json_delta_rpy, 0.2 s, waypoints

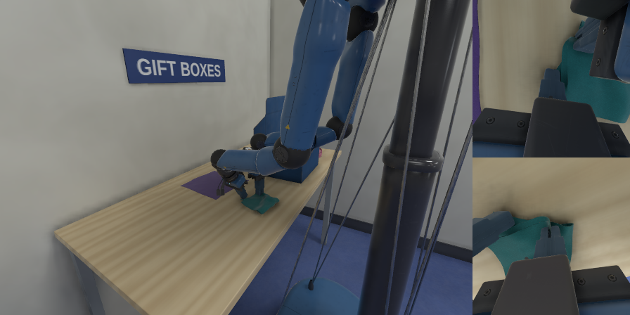R 368 -20 26, 0 0 -100, -21 -98 0, 3. L 416 33 19, -12 -49 -87, -98 18 3, 0. Base. Camera -65 743 471, 56 -77 -31, -82 -57 -4

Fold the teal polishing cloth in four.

{"right": {"position": {"x": -9.6, "y": -14.1, "z": 4.0}, "rotation": {"roll": 0.0, "pitch": 0.0, "yaw": -8.8}, "grip": 0.06}, "left": {"position": {"x": 0.3, "y": -0.5, "z": -0.2}, "rotation": {"roll": -0.1, "pitch": -0.2, "yaw": 0.0}}, "base": {"forward": 0.0, "left": -0.4, "turn_left": 0.0}}
